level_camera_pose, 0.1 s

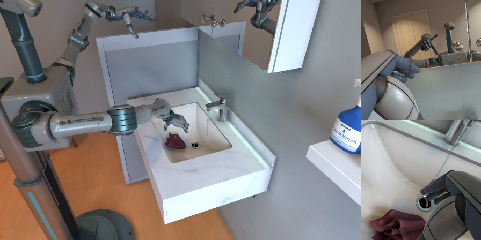R -37 807 1071, -17 94 29, 96 10 26, 89, tips 15 -5 122, 21 99 120, 4 100 123, -13 100 119, -28 98 100. L -164 301 1152, 69 70 -15, -63 50 -59, 93, tips 15 10 122, 21 -103 119, 4 -105 123, -13 -106 119, -28 -102 98. Camera 1618, -1 58 82, 100 1 0
R491702518483594529596510526089t500500500i500500500m500500500r500500500l500500500 L459575538569570485437550441093t500500500i500500500m500500500r500500500l500500500

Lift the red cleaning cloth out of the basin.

R491711519481595524596513525090
